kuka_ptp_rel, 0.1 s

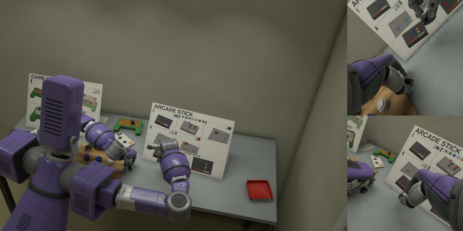R joints 113 81 -73 121 -93 57 -154, 484 -246 113, -7 20 -98, 94 33 0, 1, tips 16 34 124, 16 55 125, 7 45 63, -10 43 56. L joints 120 3 -97 112 49 -100 104, 438 -102 28, 0 8 -100, -100 3 0, 17, tips 15 -24 125, 15 -69 125, 6 -43 75, -10 -41 66. Torso joints 293. Base. Camera -601 -822 1400, 70 33 -64, 46 -89 4

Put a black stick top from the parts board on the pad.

R: GRIP(0.0)
L: PTP_REL {A1 -0.02, A2 -0.07, A3 -0.02, A4 -0.04, A5 -0.01, A6 -0.01, A7 0.03}
L: GRIP(10.5)
L: SET_thumb({thumb_x 0.0, thumb_y -1.3, thumb_z 0.0})
L: SET_index({index_x 0.0, index_y 1.4, index_z 0.0})
